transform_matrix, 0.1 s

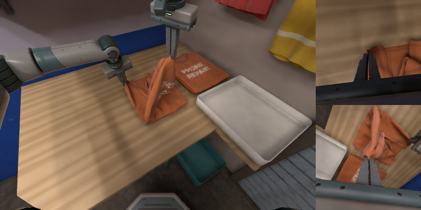R 612 -52 1072, 17 -6 -98, 56 83 4, 3. L 721 188 834, 31 0 -95, 51 -84 17, 5. Base. Head 0 50. Camera 134 1 1348, 64 0 -77, 0 -100 0
right matrix: -0.813 0.556 0.173 0.612 0.554 0.830 -0.063 -0.052 -0.179 0.045 -0.983 1.072; gripper: 0.003
left matrix: 0.800 0.514 0.309 0.721 0.541 -0.841 -0.002 0.188 0.259 0.169 -0.951 0.834; gripper: 0.005
base: 0.000 0.000 0.000
head: 0.000 0.873

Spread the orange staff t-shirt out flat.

right matrix: -0.701 0.690 0.179 0.600 0.693 0.719 -0.060 -0.068 -0.170 0.082 -0.982 1.092
left matrix: 0.787 0.514 0.341 0.726 0.562 -0.826 -0.049 0.185 0.257 0.231 -0.939 0.854; gripper: 0.003
